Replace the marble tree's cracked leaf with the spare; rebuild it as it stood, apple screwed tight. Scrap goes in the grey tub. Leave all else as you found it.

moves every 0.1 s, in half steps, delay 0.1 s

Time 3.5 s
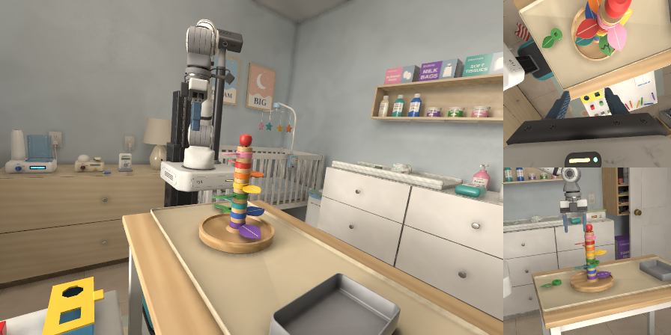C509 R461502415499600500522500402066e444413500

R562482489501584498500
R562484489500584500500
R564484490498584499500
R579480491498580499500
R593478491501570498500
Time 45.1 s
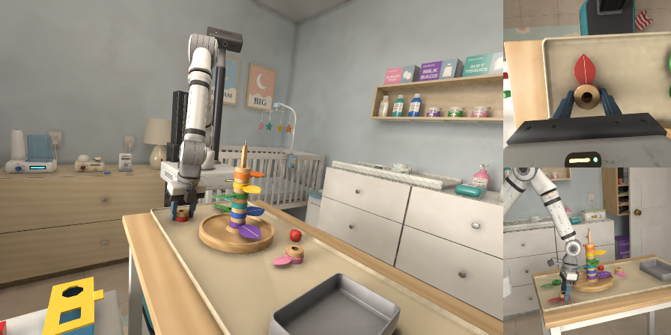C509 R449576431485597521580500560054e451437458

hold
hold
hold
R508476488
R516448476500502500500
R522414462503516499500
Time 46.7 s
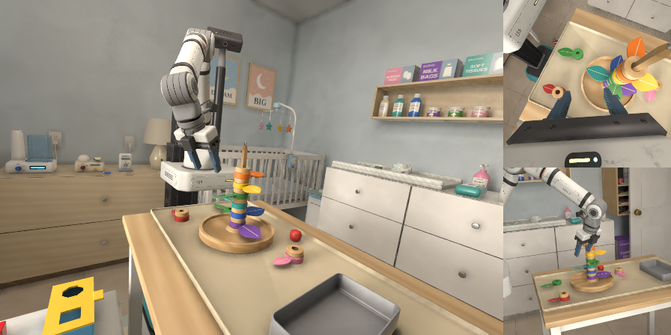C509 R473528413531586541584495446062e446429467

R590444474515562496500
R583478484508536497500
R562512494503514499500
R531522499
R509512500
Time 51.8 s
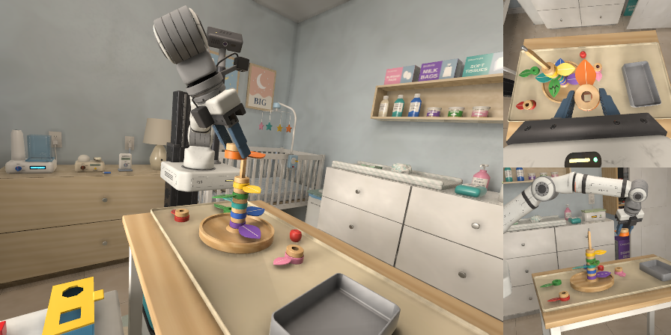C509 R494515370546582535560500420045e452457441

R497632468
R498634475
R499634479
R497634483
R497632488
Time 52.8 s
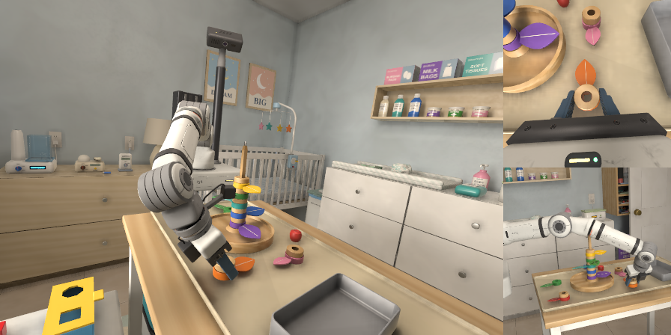C509 R494574362546582535560500420045e454495427

R498510499500500500517
hold
hold
hold
hold
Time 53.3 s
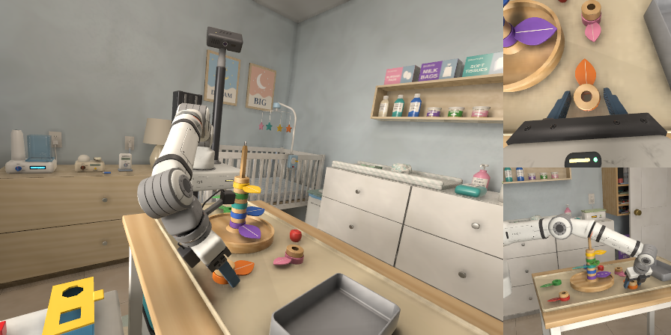C509 R494576362546582534560500420062e454497427

hold
hold
R505480509
R513458519
R517426534500504500500
R513410544500510500500
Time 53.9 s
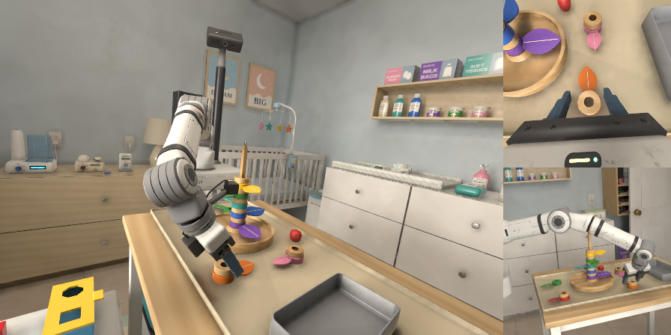C509 R496570365546582534559500420062e454490428

R497400545500524500500
R478406543500536500500
R454414541502548501500
R440422543502554501500
R440430553500556500500
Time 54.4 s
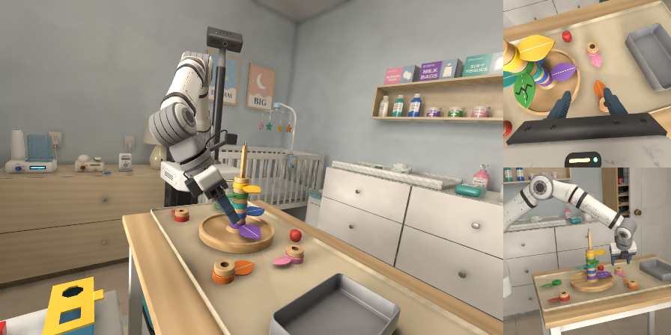C509 R492546376554582519533500406062e450456442

R449440567500554500500
R463450580502554501500
R471458586502554501500
R482464595502554501500
R494470603502552501500
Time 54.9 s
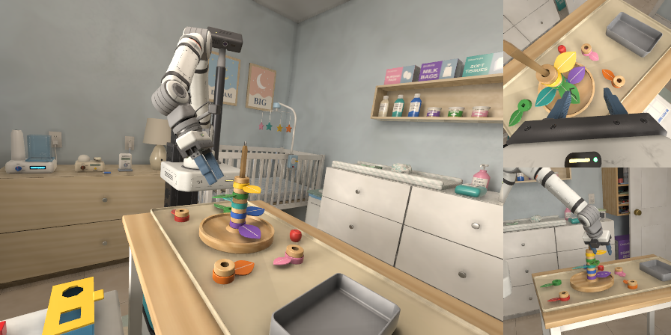C509 R481531395557582490484500401062e443428468

R519482597502542501500
R544494580500528500500
R558506547500514500500
R553512518
R532510502503500499500
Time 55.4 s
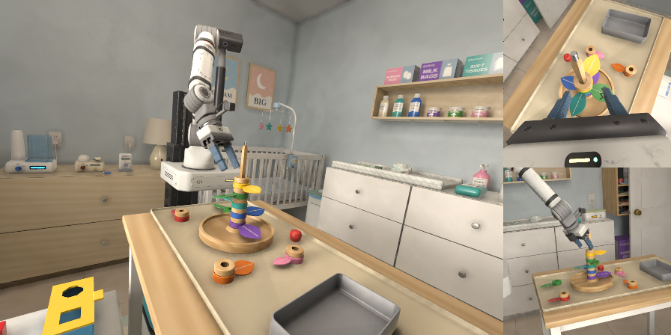C509 R490528414552582475457499410062e445415493

hold
hold
hold
hold
hold
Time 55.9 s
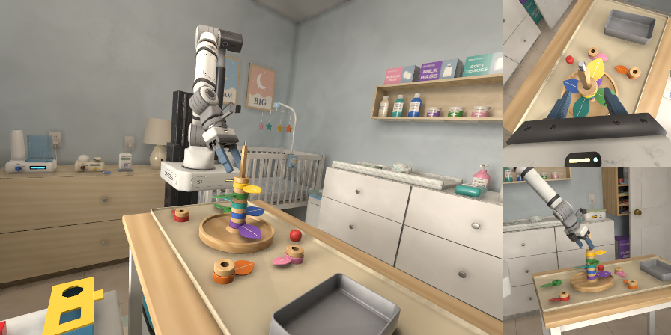C509 R493529414552582476457500410062e447416492

R512522493
R525542485
R528550482
R522540486
R511522494
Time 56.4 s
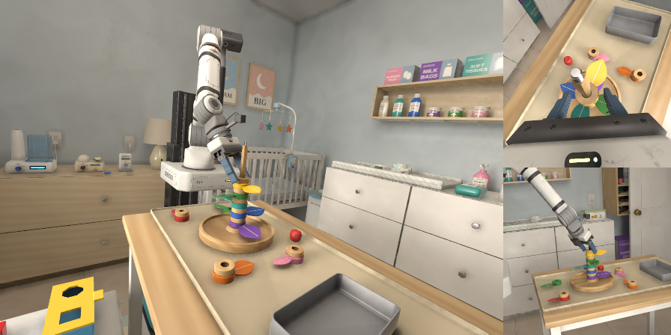C509 R497536412552582476457501410062e450419486

R504510497
hold
R498502499500500500460
R498502499500500500460
R498502499500500500460
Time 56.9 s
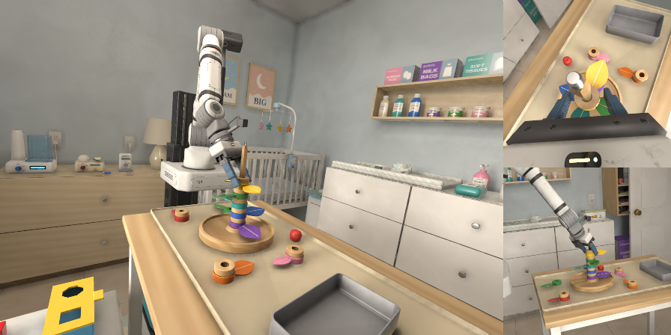C509 R499538411552582476457500410060e451420483

R498502499500500500460
R498502499500500500460
R498502499500500500490
R498502499500500500490
R498502499500500500490
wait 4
R498476499
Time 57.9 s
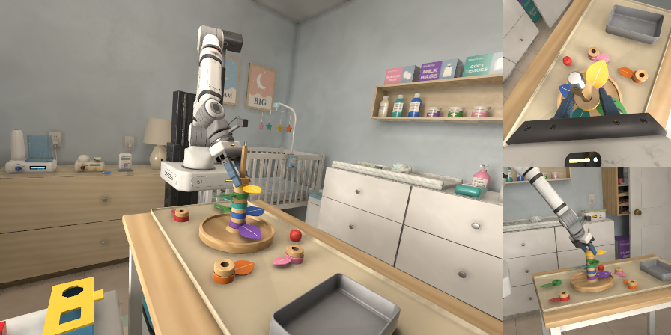C509 R498538411552582475457500410045e451420483

R499448497
R498422499
R498412499
R497406496
R497408496
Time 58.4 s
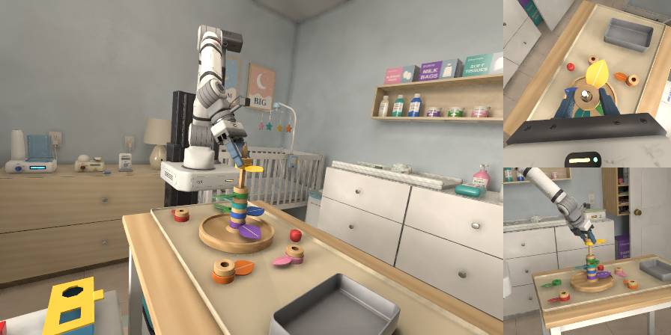C509 R498521411552582475457500410045e448416493

R499406497
R501406498500496500500
R510408502500474500500
R519418507501448498500
R530444507501430498500
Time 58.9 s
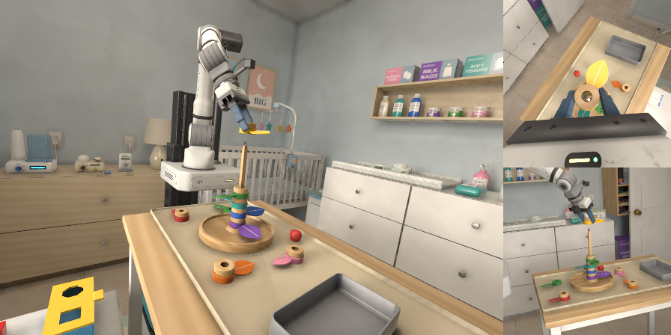C509 R500496412554582481468500405045e445412504

R538474509501422498500
R539498512501418498500
R534512512501416498500
R528520511501418498500
R526524510500418500500
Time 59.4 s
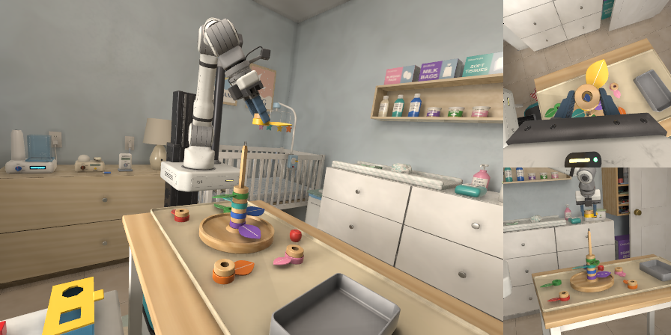C509 R509492415553582522538500407045e450417489

R522526510500418500500
R520526509501418498500
R517528506501420498500
R516528503500418500500
R513530501500418500500
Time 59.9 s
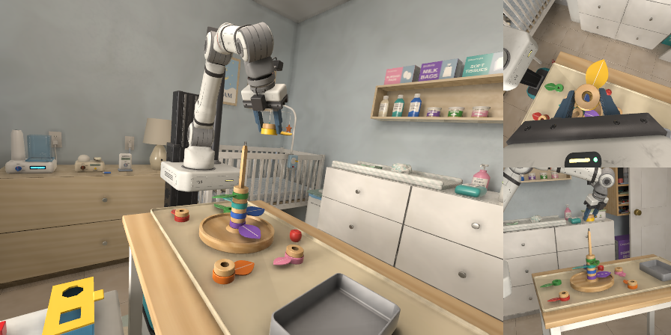C509 R514498417525582552590500456045e462429471

R512530499500418500500
R510530493500418500500
R511530490500418500500
R510530487500418500500
R508530484500418500500
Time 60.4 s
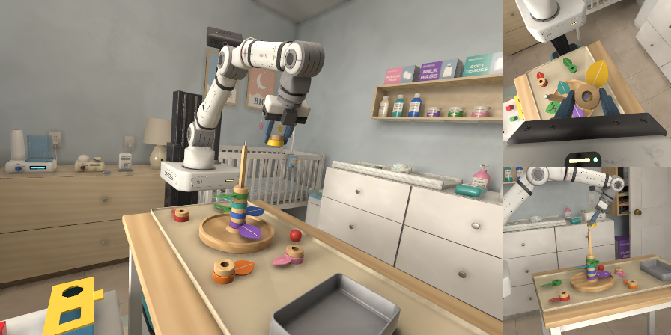C509 R518506416484582555596500529045e477442462

R508528479500418500500
R507530475500420500500
R508530473500418500500
R507528470500418500500
R508528468501418498500
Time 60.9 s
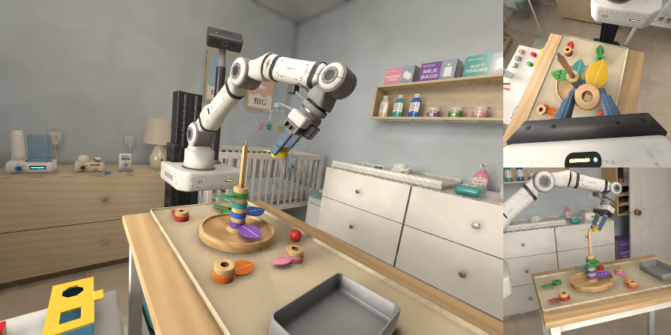C509 R520513410451582530552500585045e489450462

R509530467501418498500
R510528465498418499500
R511526463498418499500
R512526461501418498500
R512526461501418498500
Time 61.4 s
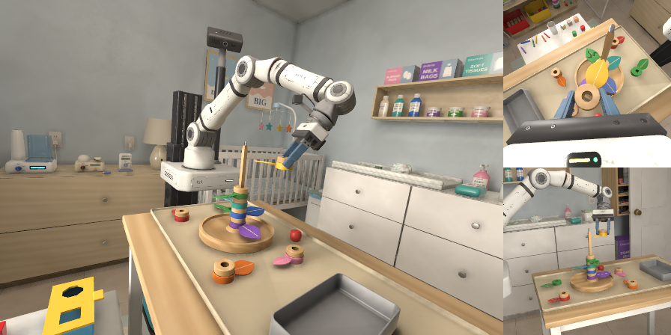C509 R523520401443582489481500598045e493446470

R513526462498418499500
R514528460498418499500
R516536452501418498500
R517544440501422498500
R517560422501446498500
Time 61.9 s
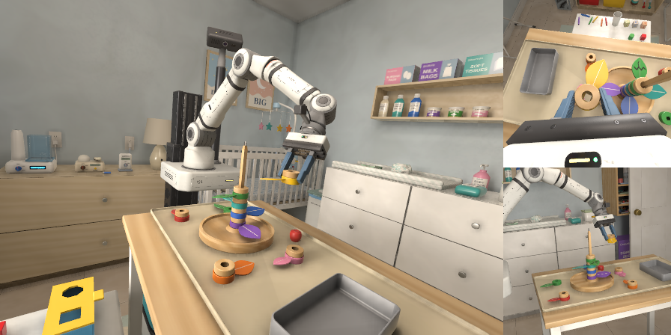C509 R528528390465582455420500560045e489439475

R516576406501470498500
R514594399
R509602405498498499500
R507612419
R505620434
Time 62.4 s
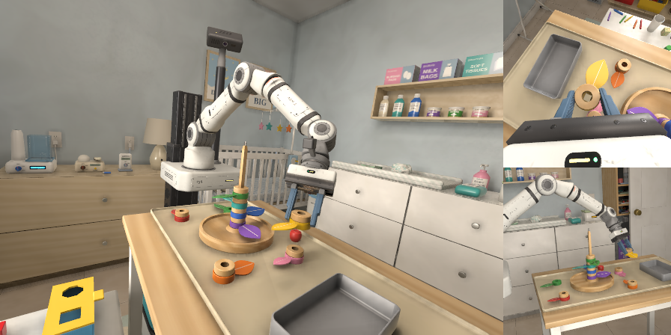C509 R532549367475582449410499543045e493454461

R501618456
R498604475
R498574490
R499548497
R498524499
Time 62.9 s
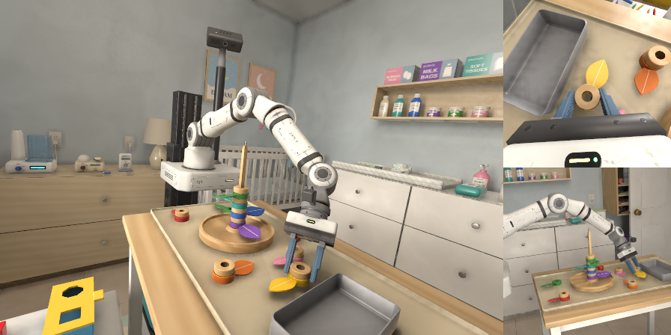C509 R533574359475582448410500543045e498476451

R498510499500500500517
hold
hold
hold
hold
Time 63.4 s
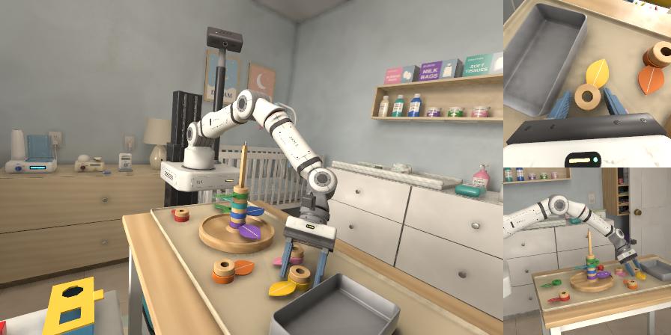C509 R533576359475582448410500543062e498478451

hold
hold
hold
R499476511
R498448523501502498500
R486418549501516498500
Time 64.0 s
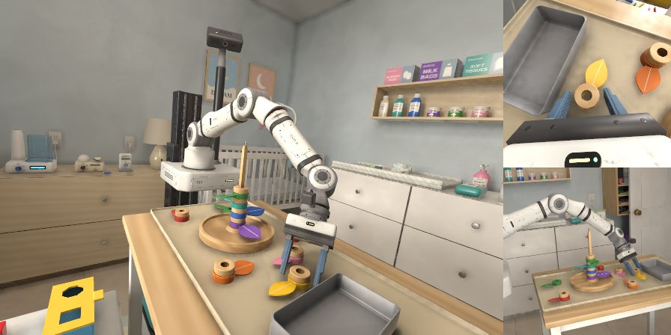C509 R533573360475582448410500543062e498477451

R472408569500532500500
R463412580500554500500
R454426584502574501500
R449436584502584501500
R447438585501586503500
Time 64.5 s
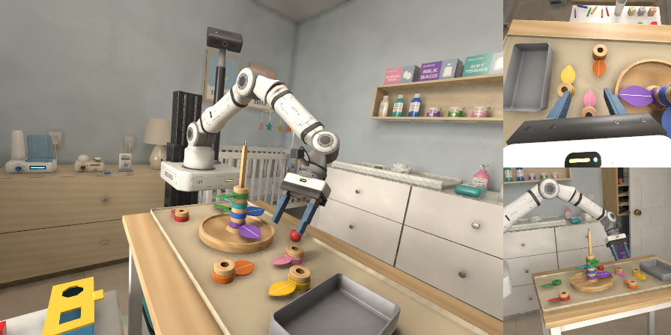C509 R525551379457582463436501577062e496459460

R444438586501586503500
R441442587502586501500
R436444589502580501500
R432446589502568501500
R436462576502542501500
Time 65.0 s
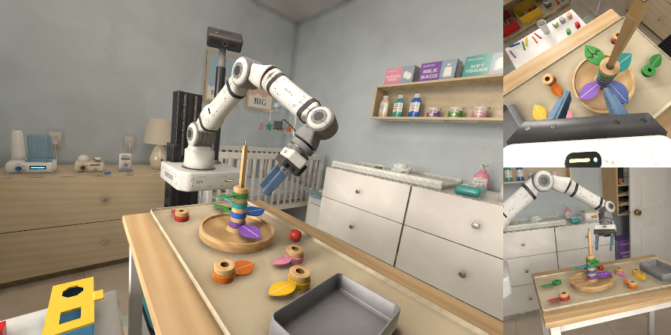C509 R510536402443582501502500600062e491449464

R448484555
R469498529
hold
hold
R498502499500502500500
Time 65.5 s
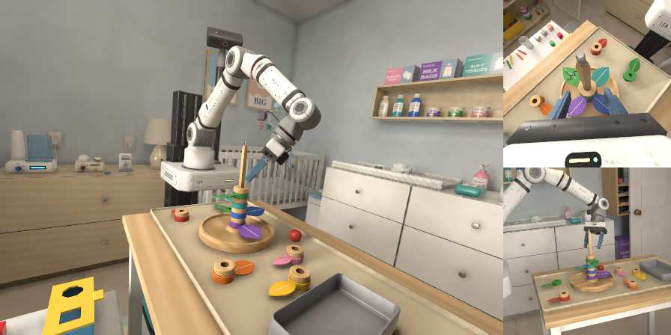C509 R502532411443582508514500599062e484439469

hold
hold
R484522501
R470542503
R465548504
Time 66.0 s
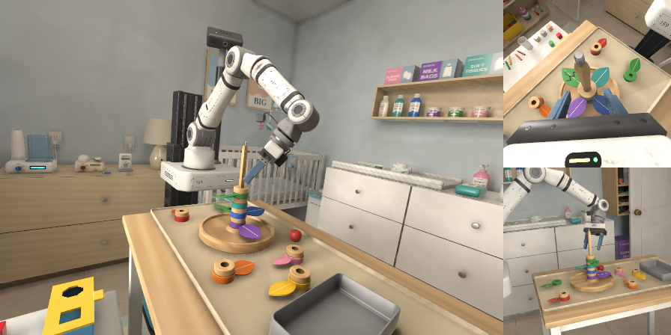C509 R500535412443582509515500599062e483440469

R472538502
R481524502
hold
hold
R501500498500500500460
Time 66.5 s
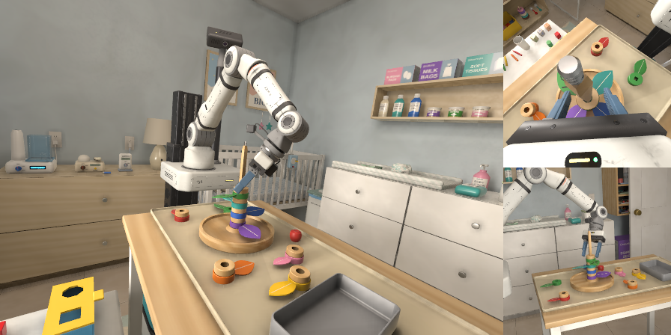C509 R495541412443582509515500599062e482440468

R501502498500500500460
R498502499500500500460
R498502499500500500460
R498500499500500500460
R498502499500500500490
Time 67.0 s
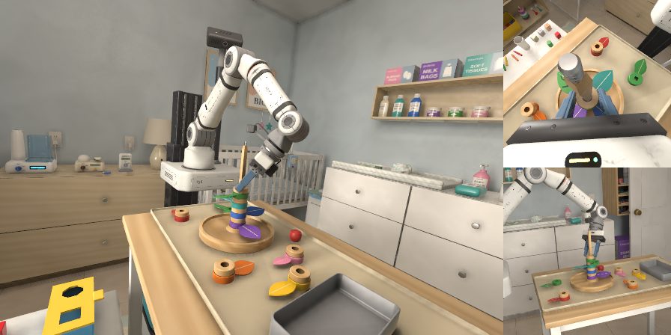C509 R495541412443582509515500599042e482440468

R498502499500500500490
R498502499501500498490
hold
hold
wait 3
R498476499
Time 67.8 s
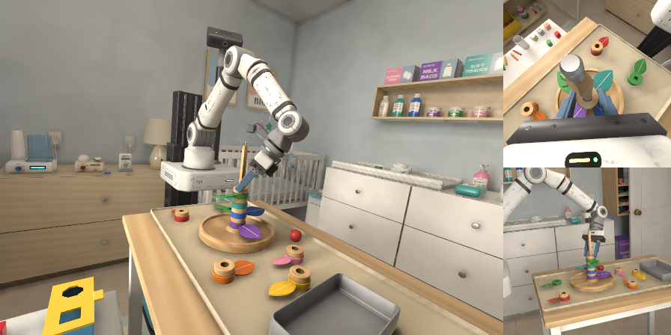C509 R495541412444582509515500599041e482440468

R498448499
R498422499
R498412499
R498406499
R498406499
